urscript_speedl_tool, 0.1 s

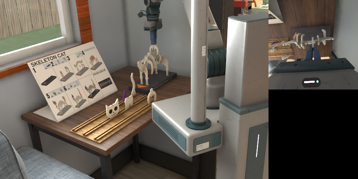R 78 435 1680, -1 100 0, 61 0 79, 5. Base. Camera 1430, -3 39 92, 100 7 0

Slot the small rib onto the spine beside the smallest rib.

speedl(in_tool([0.004, 0.006, 0.036, 0.00, 0.00, 0.00]), a=5)
rq_move(254)
set_base([0.000, 0.000, 0.00])
